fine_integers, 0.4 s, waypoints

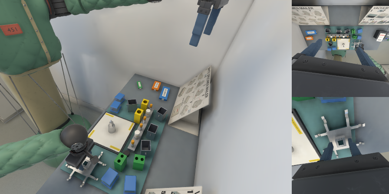R 686 -168 63, 0 0 -100, 25 -97 0, 48. L 912 156 609, 0 0 -100, 0 -100 0, 110. Base. Camera 1001 -279 740, -35 64 -68, 82 56 11
68552,-16753,6283,31153,3935,59,4791,91224,15621,60921,31403,2,13,11000,0,0,0

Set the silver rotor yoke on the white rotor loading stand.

68580,-16809,4058,31146,3946,50,4791,91229,15616,60917,31441,-5,-22,11000,12,45,-3
